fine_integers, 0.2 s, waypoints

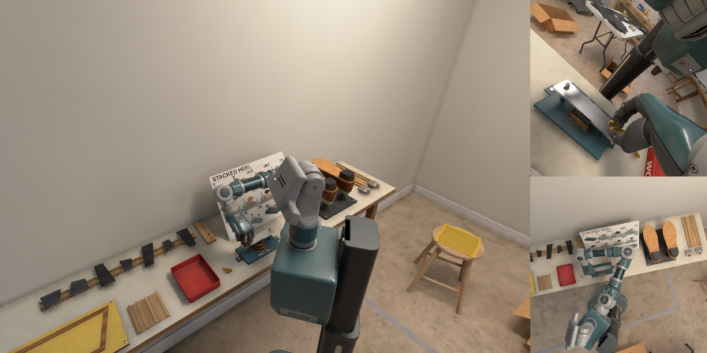R 297 -243 84, -1 0 -100, -88 48 1, 8, tips 13 35 124, 24 58 125, 7 58 125, -10 43 56, -22 42 51. Base. Camera 13 574 937, 20 -82 -53, -97 -25 1
29684,-24324,8382,15942,-26936,-147,837,1253,3480,12368,2377,5819,12460,704,5815,12537,-1018,4270,5561,-2199,4198,5083,0,0,0

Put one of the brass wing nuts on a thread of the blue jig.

29668,-24375,8469,10875,-29352,-146,0,1653,5323,11686,2139,4736,12025,574,4793,12023,-955,4142,5657,-2136,4116,5151,37,78,5
